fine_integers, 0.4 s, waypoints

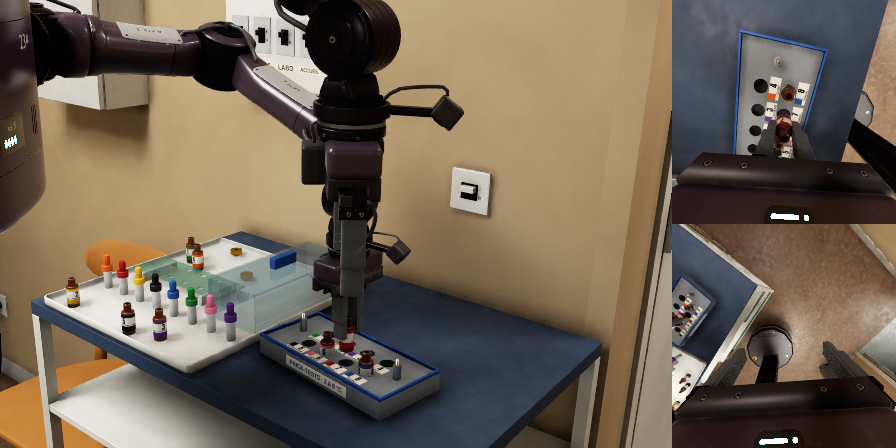R 504 -200 355, 0 0 -100, 0 -100 0, 110. L 536 187 94, 0 0 -100, -70 -72 0, 22. Base. Camera 452 -897 620, 6 95 -31, 100 -5 2
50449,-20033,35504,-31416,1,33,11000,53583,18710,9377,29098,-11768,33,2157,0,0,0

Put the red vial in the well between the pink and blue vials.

50459,-20054,35480,-31414,1,29,11000,53589,18658,9150,29091,-11774,28,0,-7,4,0
